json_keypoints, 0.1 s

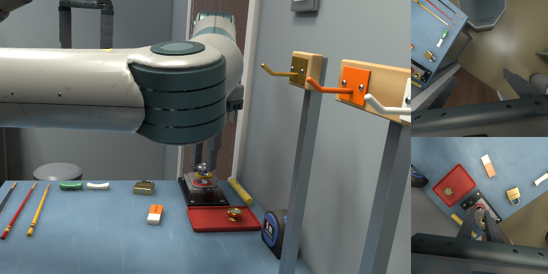R 546 -485 79, 0 0 -100, 4 100 0, 26. L 564 -109 247, 0 0 -100, 0 100 0, 128. Camera -106 -894 340, 82 51 -26, 55 -83 8
{"right": {"points": [546.2, -485.8, 199.5, 545.6, -508.4, 79.4, 547.3, -462.6, 79.6]}, "left": {"points": [564.6, -109.3, 367.4, 564.3, -35.0, 247.6, 564.4, -183.0, 247.2]}}

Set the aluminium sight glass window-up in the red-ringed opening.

{"right": {"points": [545.7, -485.5, 184.1, 545.6, -495.2, 64.0, 546.4, -475.2, 64.1]}, "left": {"points": [564.4, -109.2, 367.4, 564.2, -35.0, 247.5, 564.3, -183.0, 247.3]}}
